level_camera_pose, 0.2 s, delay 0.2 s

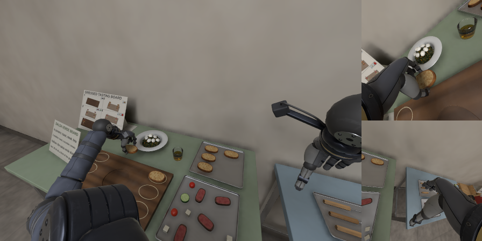R 317 291 241, 0 100 0, 78 0 63, 96, tips 15 -12 123, 21 106 124, 4 106 125, -13 107 122, -28 104 102. L -273 519 588, 0 100 0, -37 0 -93, 31, tips 15 -15 124, 15 -78 125, 6 -45 64, -10 -42 57, -22 -41 52. Base. Camera 619, 0 51 86, 100 0 0
R579573310500600500578500563096t500500500i500500500m500500500r500500500l500500500 L432630397500600500463500407031t500500500i500500500m500500500r500500500l500500500 B500500500

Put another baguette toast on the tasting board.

L402633398500600500463500407016t501493499i501508499r500499500l501501501
